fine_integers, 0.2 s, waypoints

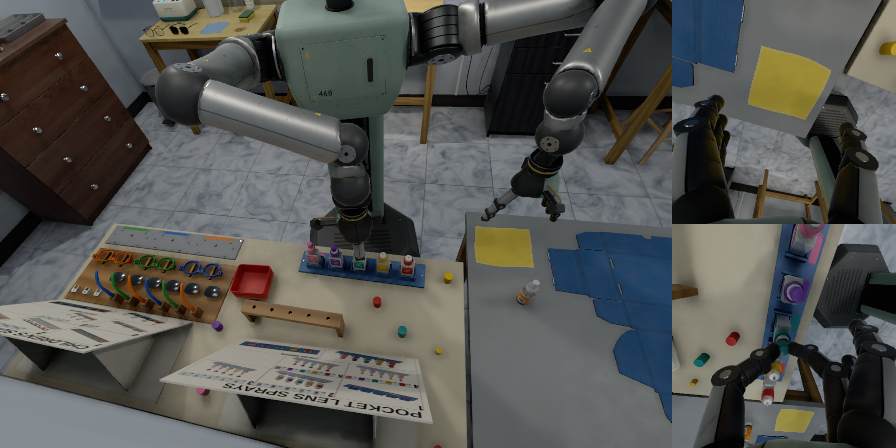R 479 1 879, -6 0 -100, -99 -9 6, 6, tips 0 -13 144, 23 79 145, 0 11 146, -23 78 145. L 418 393 890, -1 0 -100, 4 -100 0, 126, tips 0 76 145, 23 -74 147, 0 -74 147, -23 -74 147. Base. Camera 916 24 1557, -60 -9 -79, 1 99 -12
47886,50,87888,22930,-20857,-634,589,0,-1282,14358,2303,7860,14473,0,1076,14596,-2303,7825,14523,41825,39308,88988,-31370,-704,91,12610,0,7574,14486,2303,-7404,14655,0,-7405,14655,-2303,-7405,14655,0,0,0

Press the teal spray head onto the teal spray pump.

47886,50,86688,22924,-20846,-636,0,0,1600,12593,2303,7877,14476,0,-3228,11377,-2303,7862,14478,41816,39275,88969,-31397,-703,24,12610,0,7574,14486,2303,-7405,14655,0,-7405,14655,-2303,-7405,14655,1,8,-3
